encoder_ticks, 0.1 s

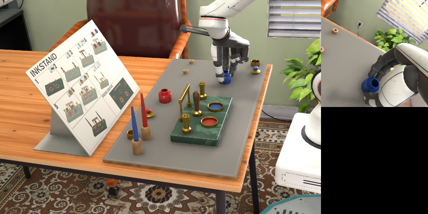R joints 12 1 128 -64 66 93, 451 -216 782, 0 0 -100, -9 -100 0, 38, tips 22 35 177, 34 93 178, 9 94 178, -14 57 93, -30 55 84. Torso joints 322. Camera -6 1199 1513, 40 -77 -50, -91 -41 -8
2186,2062,3502,1321,2794,3112,38,22,35,177,34,93,178,9,94,178,-14,57,93,-30,55,84,322

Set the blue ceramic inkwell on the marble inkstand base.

2186,2061,3503,1321,2795,3111,22,23,44,175,33,88,177,9,89,176,-14,57,89,-29,55,81,322
